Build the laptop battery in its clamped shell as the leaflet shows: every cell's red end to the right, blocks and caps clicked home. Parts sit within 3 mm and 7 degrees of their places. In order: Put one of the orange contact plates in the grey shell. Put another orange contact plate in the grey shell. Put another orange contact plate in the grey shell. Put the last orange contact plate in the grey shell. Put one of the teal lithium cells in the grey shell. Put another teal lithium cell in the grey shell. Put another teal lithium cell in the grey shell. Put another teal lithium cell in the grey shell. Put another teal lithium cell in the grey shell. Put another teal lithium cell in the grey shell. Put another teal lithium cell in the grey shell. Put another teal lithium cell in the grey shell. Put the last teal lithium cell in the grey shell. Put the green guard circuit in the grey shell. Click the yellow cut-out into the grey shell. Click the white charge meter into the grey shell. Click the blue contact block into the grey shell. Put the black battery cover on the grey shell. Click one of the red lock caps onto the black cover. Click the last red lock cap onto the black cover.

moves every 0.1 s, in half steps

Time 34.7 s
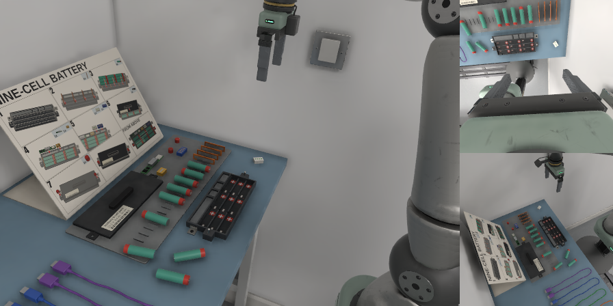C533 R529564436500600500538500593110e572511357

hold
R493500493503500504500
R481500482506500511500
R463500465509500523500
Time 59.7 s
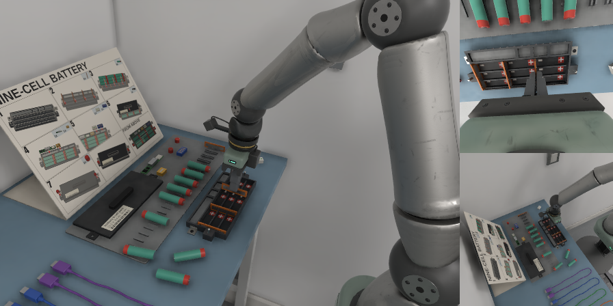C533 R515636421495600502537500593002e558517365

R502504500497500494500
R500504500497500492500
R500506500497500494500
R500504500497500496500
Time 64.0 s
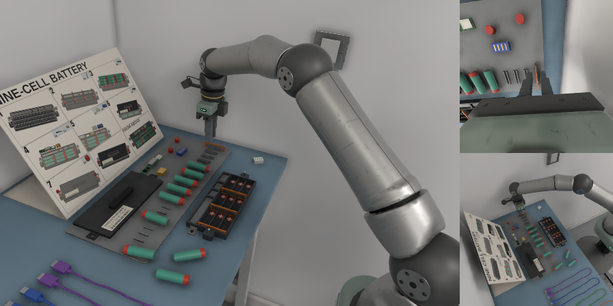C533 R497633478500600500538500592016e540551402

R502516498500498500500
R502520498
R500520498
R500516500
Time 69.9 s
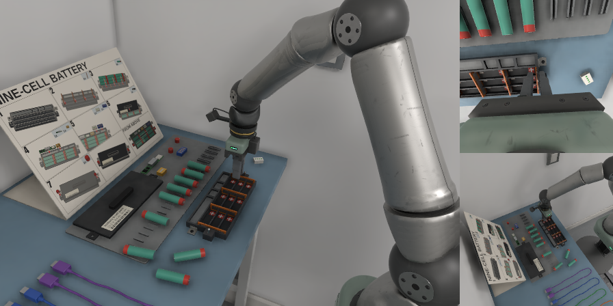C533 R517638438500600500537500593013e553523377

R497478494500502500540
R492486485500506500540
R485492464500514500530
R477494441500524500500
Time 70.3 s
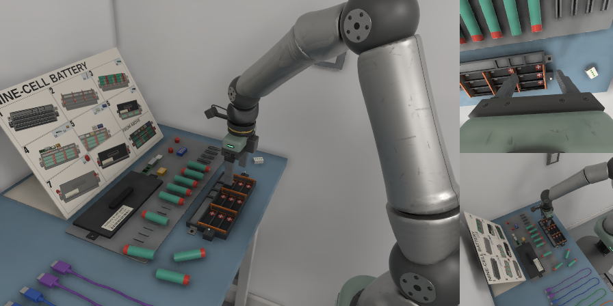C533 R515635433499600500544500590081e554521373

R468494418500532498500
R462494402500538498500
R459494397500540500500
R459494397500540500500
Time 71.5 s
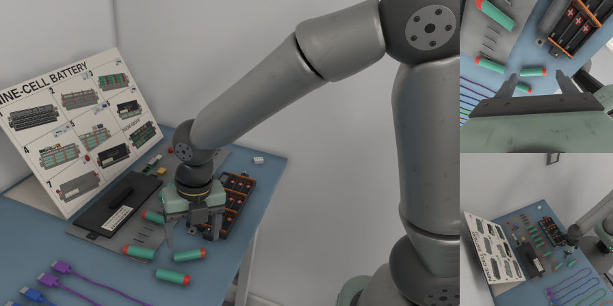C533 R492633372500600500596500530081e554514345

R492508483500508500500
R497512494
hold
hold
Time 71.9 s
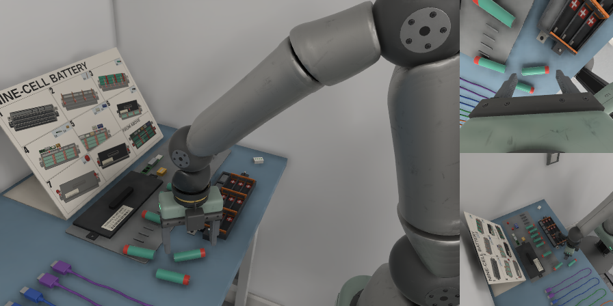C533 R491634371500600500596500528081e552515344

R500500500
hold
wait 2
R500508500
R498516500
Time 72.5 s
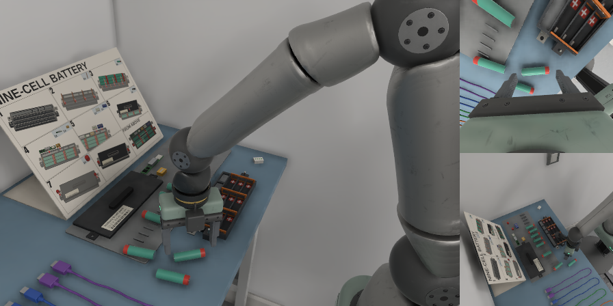C533 R491636371500600500596500528081e552515344

R498520500
R498520500
R500516500
R500510500
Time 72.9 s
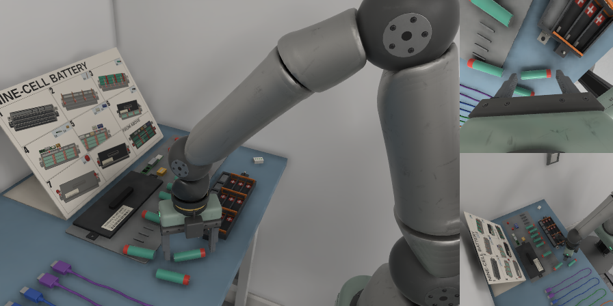C533 R491640371500600500596500527081e549516345

hold
hold
R500500500500498500473
hold
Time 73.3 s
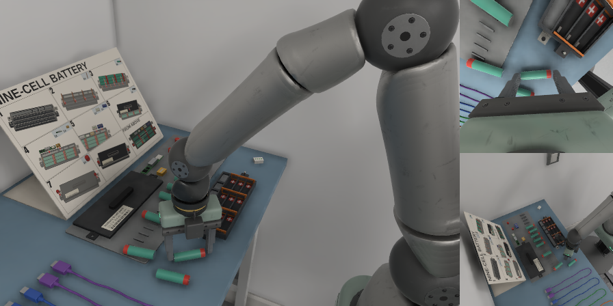C533 R491640371500600500596500528064e548516345

hold
hold
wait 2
R500486500
R500472500
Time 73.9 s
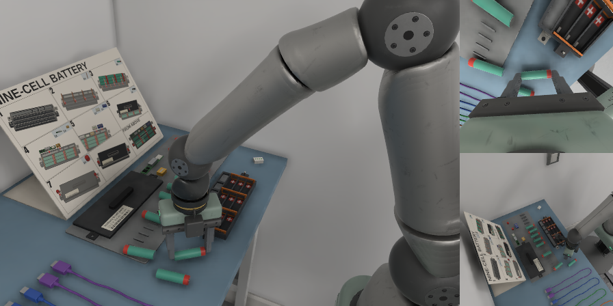C533 R491638371500600500596500528064e549516345

R503466506500494500500
R504470518500484500500
R515474546500458500500
R524478573500432500500
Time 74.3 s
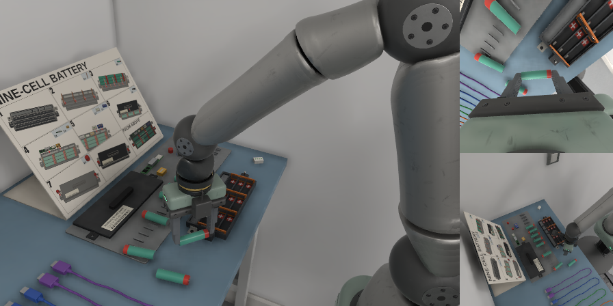C533 R493631378500600500587500550064e554514346

R529486589500420500500
R527494589500418500500
R525502577500428500500
R521508560500444500500
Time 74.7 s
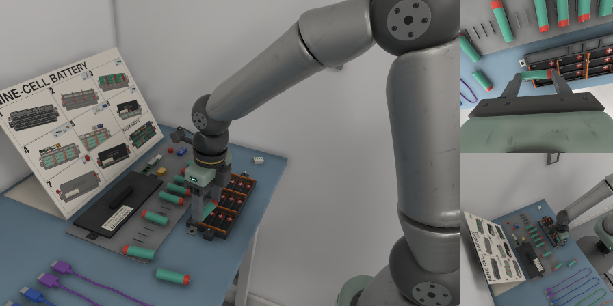C533 R499631396500600500546501589064e555515354

R511516533500468500500
R504520512
R500512502502498500500
R500504500
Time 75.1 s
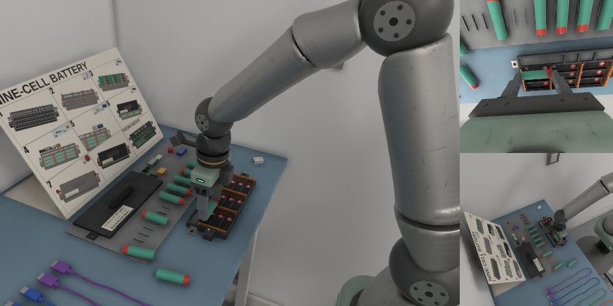C533 R500634399500600500537500593064e554516357

hold
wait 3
R500502500
R500506500
R500510500
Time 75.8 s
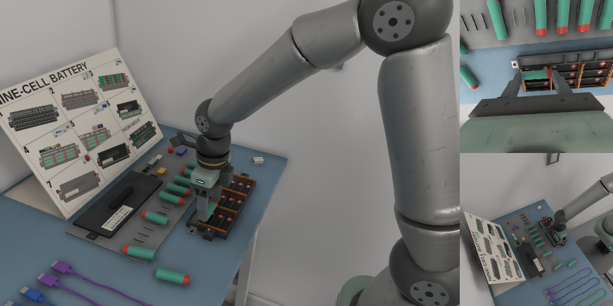C533 R500634399500600500537500593064e553516357

R500510500
R500510500
R500512500
R500512500
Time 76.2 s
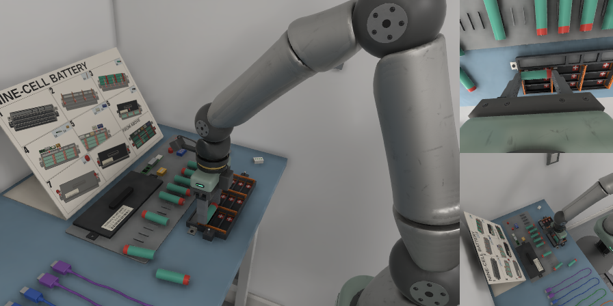C533 R500637399500600500537500593064e552517358

R500508500
hold
R500502500
hold
hold
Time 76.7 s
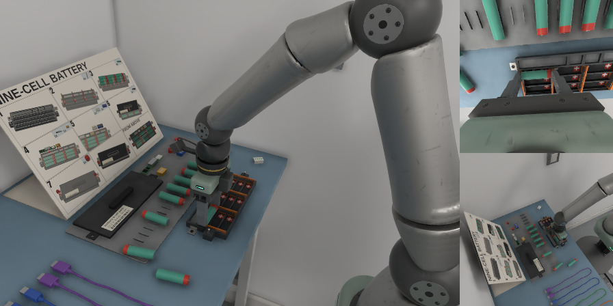C533 R500638399500600500537500593064e551517358

R500502500500500500510
R500502500500500500506
hold
hold
hold
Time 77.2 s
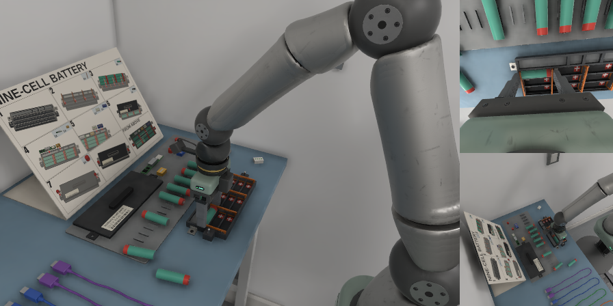C533 R500638399500600500537500593070e551517358

hold
R500490500
R500480500500502500500
R495484505500512500500
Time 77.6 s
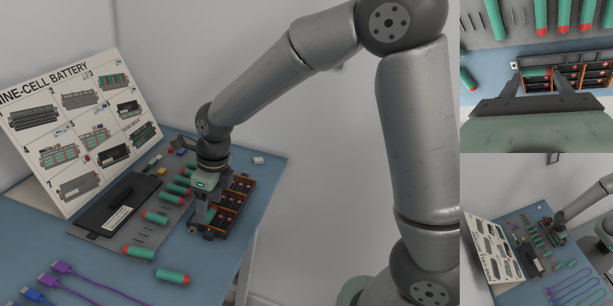C533 R500635399500600500539500592070e553516357

R487492508500526500511
R474496516500548500500e473510496
R465494521500568500500
R457496524498580500500
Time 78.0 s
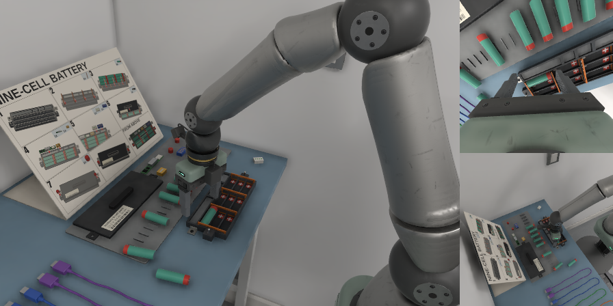C533 R493634403500600500573500568081e548518357

R457496526500584500500
R458496528500584500500
R457494526500584500500
R458494528500586500500
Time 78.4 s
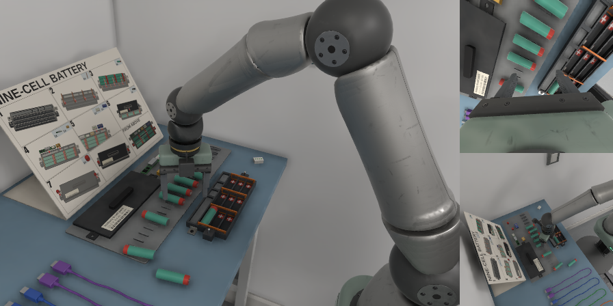C533 R483633409500600500600500510081e539523357

R457496526500582500500
R467496521500566502500
R476498514500546502500
R487502508500526500500
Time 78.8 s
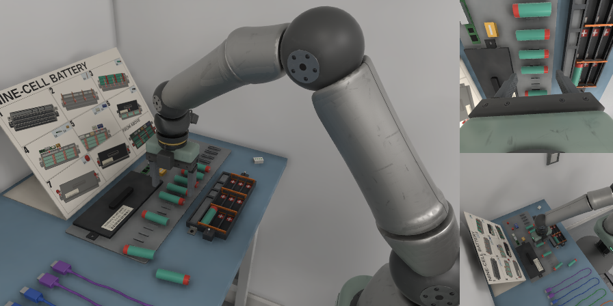C533 R477632413500600500594500465081e531528356

R494506503
hold
R502502500
hold
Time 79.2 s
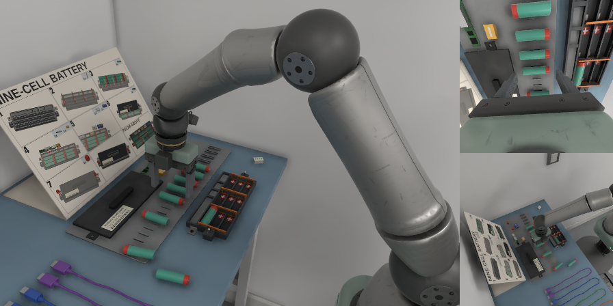C533 R477633413500600500593500464081e530529356

hold
hold
R500508502500502500500
R500516502
R500520500
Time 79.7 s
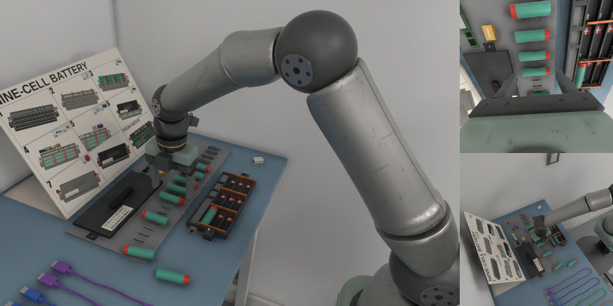C533 R477635413500600500593500463081e530529357

R500520500
R500516500
R500510500
hold
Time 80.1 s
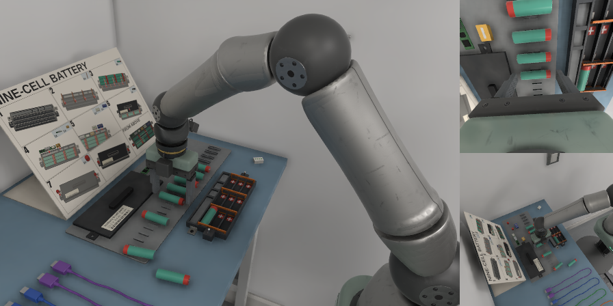C533 R477638413500600500593500463081e528530357

hold
R500500500502500500474
hold
R498500500500500500500
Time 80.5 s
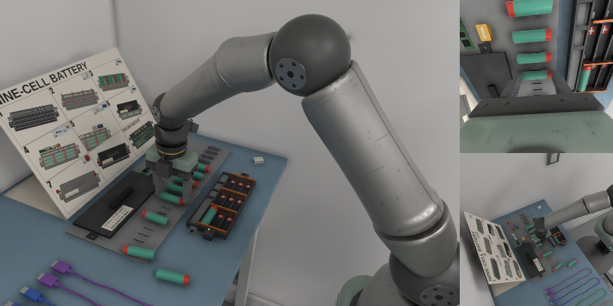C533 R477638413500600500593500463064e528530357

R500500500
hold
hold
hold
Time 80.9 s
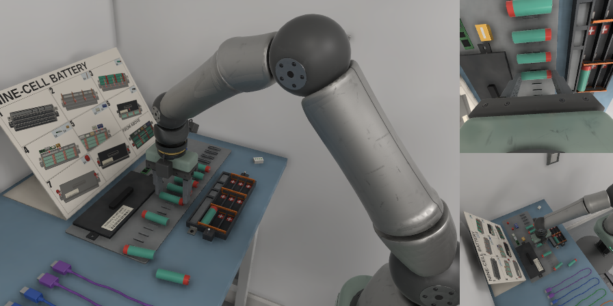C533 R477638413500600500593500463064e528530357

R500488500
R500478500
R506478501500492500500
R514484502500478500500
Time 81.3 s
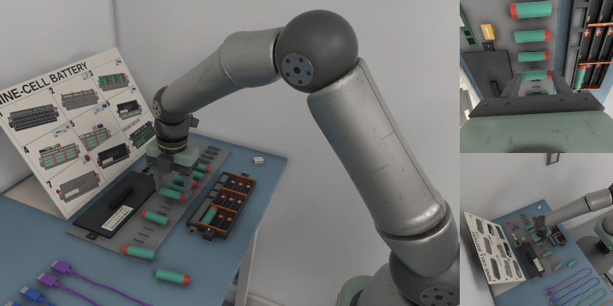C533 R478635413500600500595500468064e530529357

R529490502500456500500
R543494502500434500500
R553496503500420500500
R557498502500414500500
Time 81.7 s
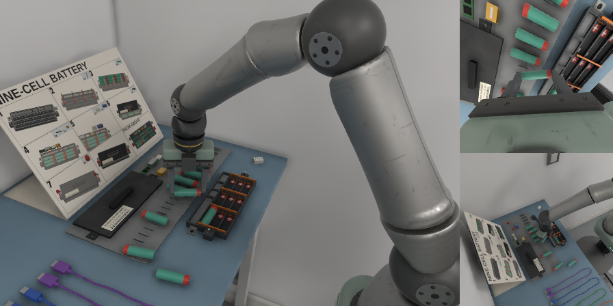C533 R487633414499600500598501519064e538524359

R557498504500414498500
R557496504500414498500
R557496502500412498500
R555496502500416500500
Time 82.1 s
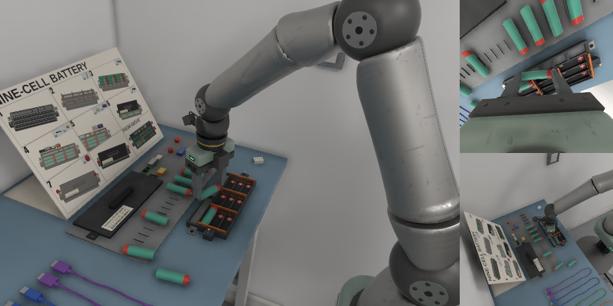C533 R500633415500600500565500576064e548519362

R545498504498432500500
R533500503500450498500
R516504502500472500500
R506506499500490500500
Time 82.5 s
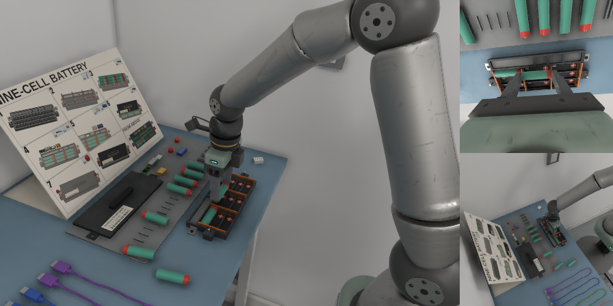C533 R506633415500600500538500593064e554517363

hold
hold
R500500500500500500500
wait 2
R500502500
hold
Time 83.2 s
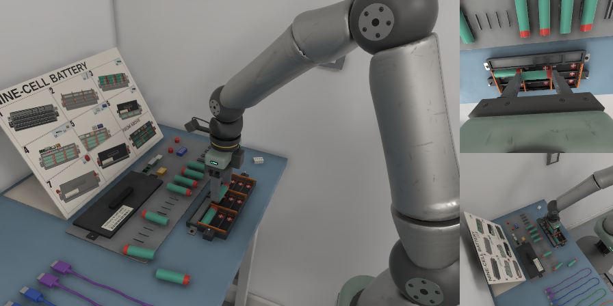C533 R506634415500600500538500593064e553518363

R498504500
R498506500
R500508500
R500508500
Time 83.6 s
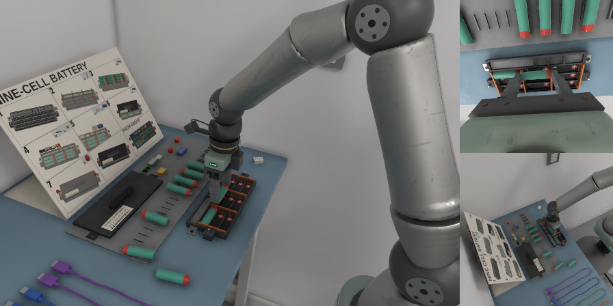C533 R506635415500600500538500593064e553518364

R500508500
R500510500
R500510500
R500508500
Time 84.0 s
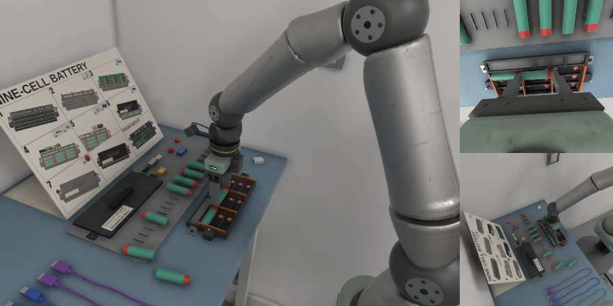C533 R506637415500600500538500593064e552519365

R500506500
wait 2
R500500500500500500510
R500500500500500500506
hold
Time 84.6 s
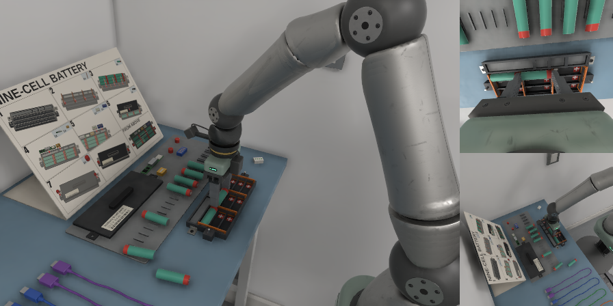C533 R506638415500600500538500593064e551519365

hold
hold
hold
hold
hold
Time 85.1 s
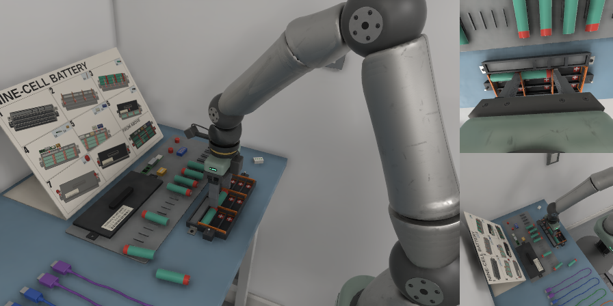C533 R506638415500600500538500593070e551519365

R500490500
R500482502500502500500
R497484508500512500500
R491492519500526500511
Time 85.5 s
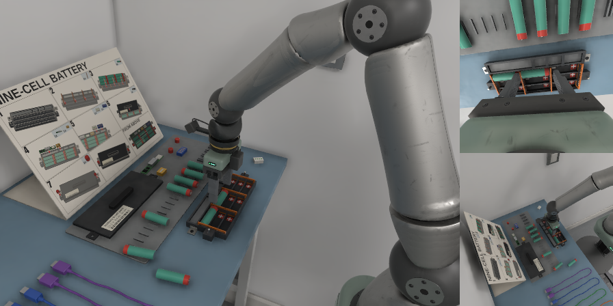C533 R505635416500600500544500590070e552518364

R483494537500550500500
R477496552500570500500
R474496560500580500500
R472496562500584500500
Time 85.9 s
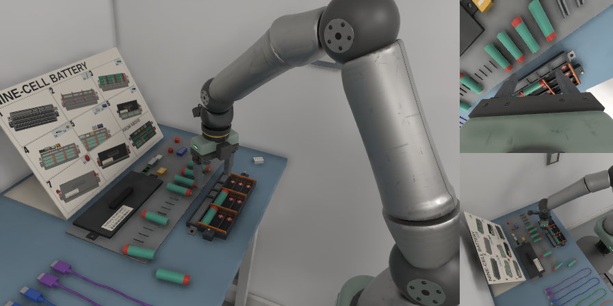C533 R500634428500600500584500554081e545523368

R472496562500586500500
R472496562500586500500
R472494562502586502500
R472496560502582502500
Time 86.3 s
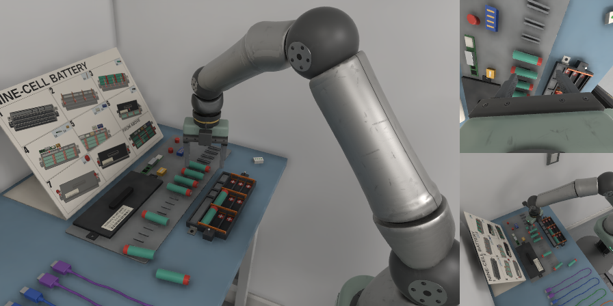C533 R494633442500600500600500492081e536530372

R478496547500566500500
R485498534500546500500
R493502519500526500500
R497506508
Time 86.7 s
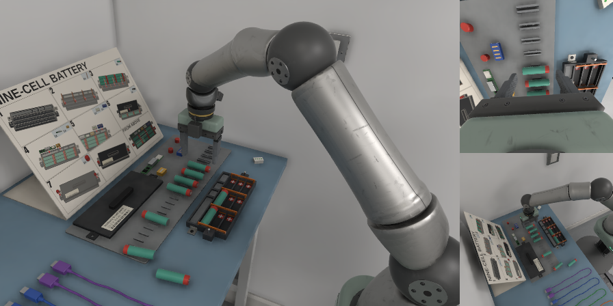C533 R491633448500600499592499462081e530536376

R500506502
R500502500502500502500
hold
hold
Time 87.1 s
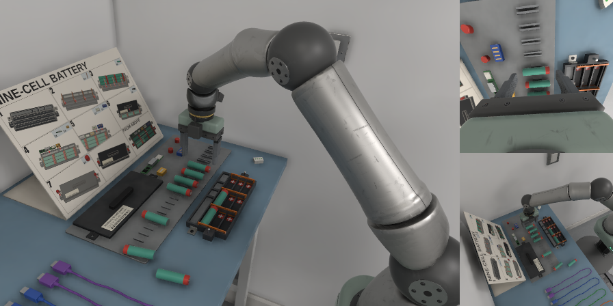C533 R491633448500600500592501462081e530536376

hold
R500508498
R498516498
R498520500
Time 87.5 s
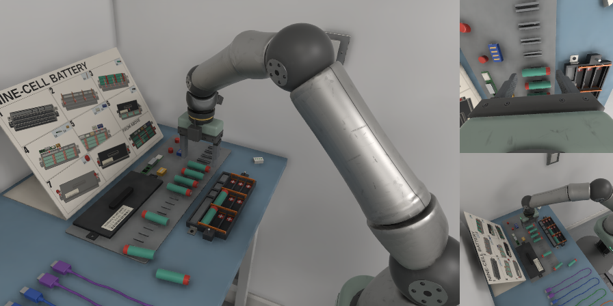C533 R491636448500600500592500462081e530537376

R500520502
R500516500
R500510500
R500504500
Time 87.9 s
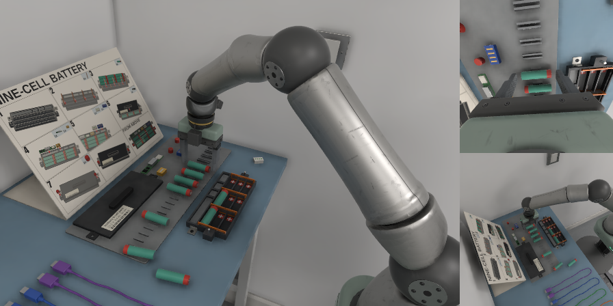C533 R491639448500600500592501462081e529538377

hold
R500500500500500500474
hold
hold
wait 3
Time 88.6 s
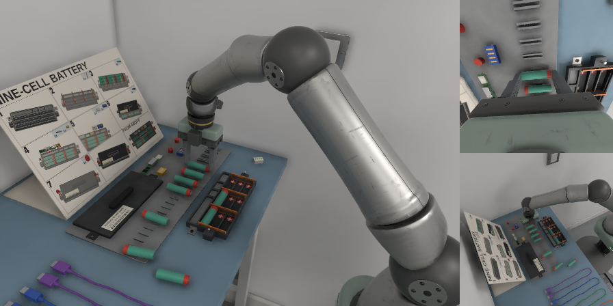C533 R491639448500600500592501462064e529538377

R500486500
R500474500e499494490
R504472497500494500500
R507478493500484498500
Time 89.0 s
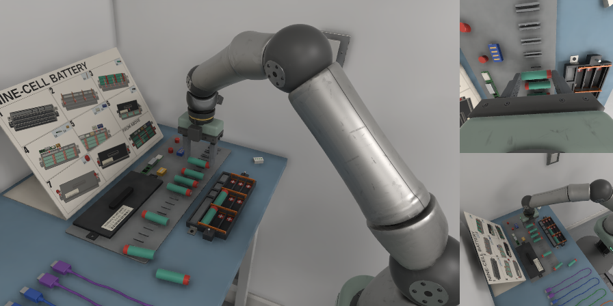C533 R491634448500600500593501464064e529537375

R520484483500458498500
R531492473498434500500
R540494470498420500500
R544494468500412500500
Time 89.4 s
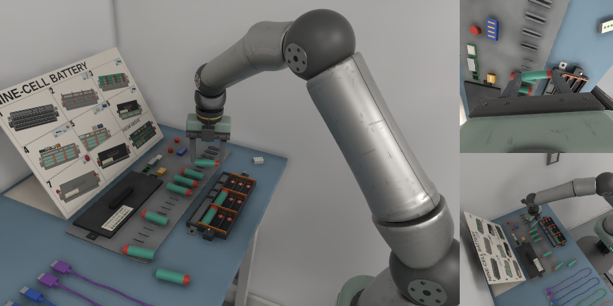C533 R497632443500600500600500508064e537531374

R543496464500408500500
R543498464500406500500
R544500466500408498500
R542500468500414498500
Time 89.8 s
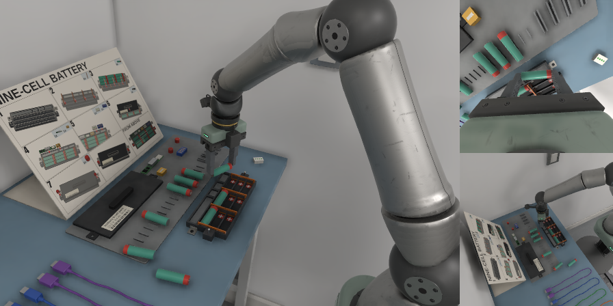C533 R507632435500600500571500571064e548523372

R533502473500430500500
R524502481500450500500
R513508490500474500500
R504512497
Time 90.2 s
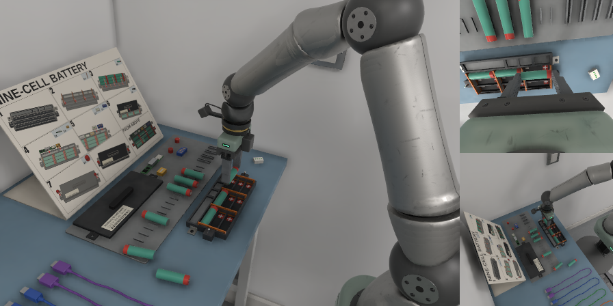C533 R513633431500600500538500593064e553520371

R500510500
hold
hold
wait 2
R500502500
